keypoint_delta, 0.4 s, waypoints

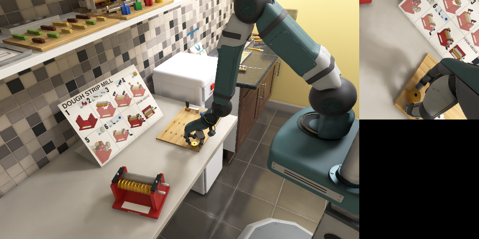R 10 700 773, 1 100 1, -89 0 45, 19, tips 15 23 124, 15 71 125, 6 43 74. Base. Camera 1585, -5 59 81, 100 8 0

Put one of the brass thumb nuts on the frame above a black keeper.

R500500500493500503507500496t500505500i500494500m500500500 B500500500
